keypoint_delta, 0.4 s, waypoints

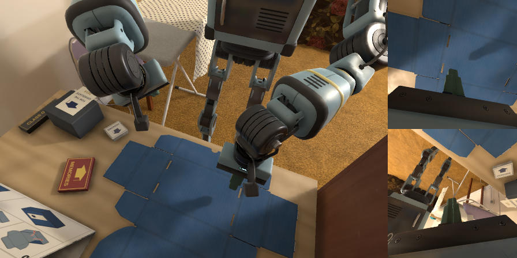R -85 362 410, 16 75 64, -87 41 -27, 0. L 126 508 231, -5 100 -7, -93 -2 36, 0. Base. Camera 565, 3 78 63, 100 -4 0

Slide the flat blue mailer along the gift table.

R522546464483547438480544420 L511517451470492475469495474 B500500500
